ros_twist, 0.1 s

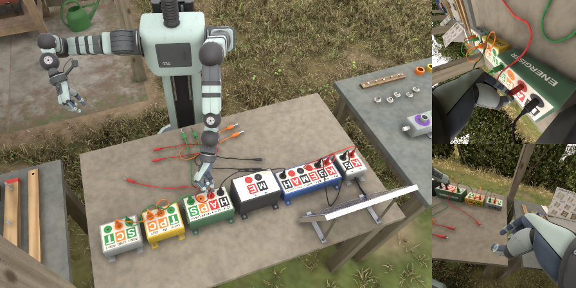R 350 -368 255, 5 53 -85, 99 -10 0, 14, tips 12 21 104, 13 58 105, 6 36 62, -8 34 55. L 672 124 115, 60 45 -66, -41 88 22, 0, tips 12 -31 105, 13 -47 106, 6 -38 55, -8 -35 48. Base. Camera 1264 117 1238, -58 3 -81, 5 100 0

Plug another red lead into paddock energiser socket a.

right_twist: {linear: {x: 0.000, y: 0.000, z: 0.000}, angular: {x: 0.00, y: 0.00, z: 0.00}}
right_gripper: {position: 0.014}
right_thumb: {thumb_x: 0.000, thumb_y: 0.000, thumb_z: 0.000}
right_index: {index_x: 0.000, index_y: 0.000, index_z: 0.000}
right_middle: {middle_x: 0.000, middle_y: 0.000, middle_z: 0.000}
right_ring: {ring_x: 0.000, ring_y: 0.000, ring_z: 0.000}
left_twist: {linear: {x: 0.000, y: 0.000, z: 0.000}, angular: {x: 0.00, y: 0.00, z: 0.00}}
left_gripper: {position: 0.015}
left_thumb: {thumb_x: 0.000, thumb_y: 0.019, thumb_z: 0.000}
left_index: {index_x: -0.001, index_y: -0.028, index_z: 0.000}
left_middle: {middle_x: 0.000, middle_y: 0.000, middle_z: 0.000}
left_ring: {ring_x: 0.000, ring_y: 0.000, ring_z: 0.000}
cmd_vel: {linear: {x: 0.000, y: 0.000}, angular: {z: 0.00}}
